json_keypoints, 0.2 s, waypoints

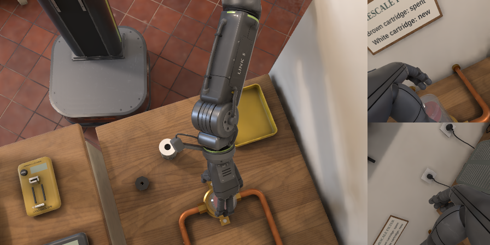R 495 12 444, 39 92 -3, 86 -38 -35, 81, tips 13 -10 103, 18 89 104, 3 90 105, -11 90 102, -24 88 86. L 620 430 167, 27 -17 -95, -90 -39 -19, 67, tips 12 1 104, 20 -78 105, 5 -79 106, -8 -34 55, -18 -33 50. Base. Camera 656 367 960, -25 1 -97, 4 100 0
{"right": {"points": [447.4, -98.0, 447.4, 451.7, 31.2, 461.9, 537.8, -6.8, 426.4], "thumb": [12.5, -10.3, 103.3], "index": [17.8, 89.0, 104.3], "middle": [3.3, 89.6, 105.3], "ring": [-10.6, 89.9, 102.2], "little": [-23.6, 87.9, 85.8]}, "left": {"points": [588.0, 449.5, 281.3, 581.1, 412.7, 159.4, 659.2, 446.4, 175.5], "thumb": [12.2, 0.5, 104.4], "index": [20.0, -78.5, 105.3], "middle": [5.4, -78.8, 105.5], "ring": [-8.0, -33.6, 55.3], "little": [-17.7, -32.7, 49.9]}, "base": [0.0, 0.0, 0.000]}

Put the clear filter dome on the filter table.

{"right": {"points": [447.3, -97.9, 447.2, 451.6, 31.3, 461.9, 537.8, -6.7, 426.4]}, "left": {"points": [588.0, 463.5, 273.3, 591.7, 433.0, 149.5, 662.6, 478.1, 170.8], "index": [19.8, -78.5, 105.3], "middle": [5.4, -79.0, 105.5], "ring": [-8.1, -33.5, 55.0], "little": [-17.5, -32.7, 49.6]}, "base": [-0.1, 0.0, 0.000]}
